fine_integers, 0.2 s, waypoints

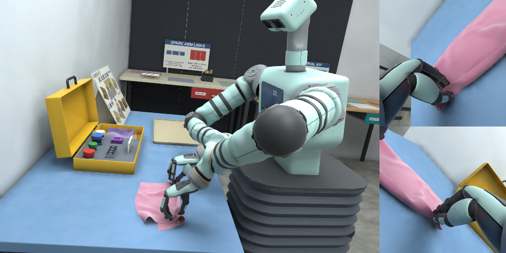R 406 27 25, 34 -1 -94, 94 -3 34, 0, tips 14 33 105, 20 41 105, 3 38 105. L 415 210 13, -1 0 -100, -100 0 1, 11, tips 13 -27 105, 18 -50 105, 3 -49 105. Base. Camera 521 972 488, -15 -95 -28, -99 13 11
40633,2747,2540,20660,19915,3519,0,1396,3292,10536,1987,4137,10534,343,3788,10534,41475,21025,1270,22163,-22142,-136,1058,1279,-2681,10468,1775,-5048,10504,340,-4949,10487,0,0,0

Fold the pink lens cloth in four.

40664,2765,2525,20661,19915,3513,0,1386,5105,9850,1703,3167,10094,427,3313,10217,41382,21019,1099,22139,-22114,-196,208,1284,-3127,10454,1774,-4715,10489,340,-4549,10487,1,10,0
